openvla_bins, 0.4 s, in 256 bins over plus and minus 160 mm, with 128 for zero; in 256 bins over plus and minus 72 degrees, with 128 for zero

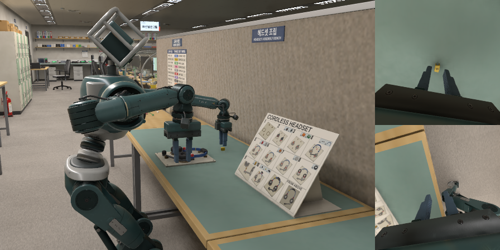R -17 107 1115, -1 98 21, -94 6 -32, 30. L 191 97 1849, 0 98 20, 34 18 -92, 29. Base. Camera 517, 0 -98 -21

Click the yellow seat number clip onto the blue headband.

128 128 128 128 128 128 70 128 137 131 128 127 128 68 128 128 128
